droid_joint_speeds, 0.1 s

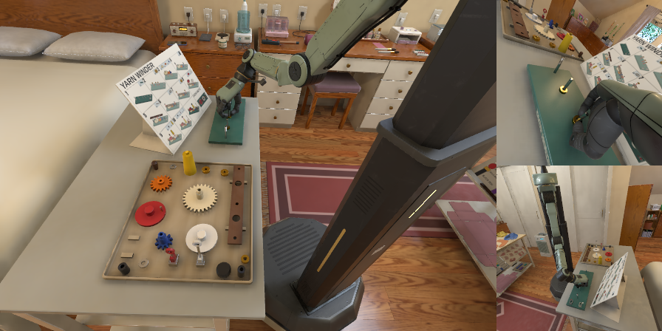R joints -3 26 55 41 -89 -102, 576 166 23, -1 8 -100, -21 97 8, 5, tips 22 38 129, 24 72 131, 8 53 79, -14 51 71. Torso joints 713. Base. Camera -282 526 630, 62 -35 -70, -45 -89 5

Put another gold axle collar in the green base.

[0.00, 0.01, -0.04, 0.00, 0.02, -0.01, 1.00, 0.000, 0.000, 0.000, 0.000, 0.000, 0.000, 0.000, 0.000, 0.000, -0.001, 0.004, -0.010, 0.000, 0.000, 0.000, 0.00]
